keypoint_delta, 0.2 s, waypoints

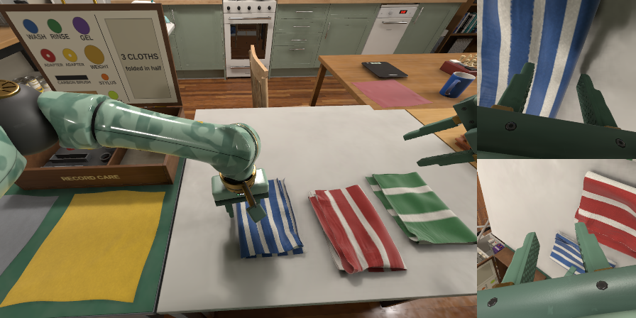R 334 240 261, -29 82 50, 41 58 -71, 43. L 13 424 239, 10 100 2, -99 10 -13, 51. Base. Head 0 46. Camera 1215, 0 72 70, 100 0 0

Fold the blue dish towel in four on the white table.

R500500500500500500500500500 L500507499500499502500499500 B500500500
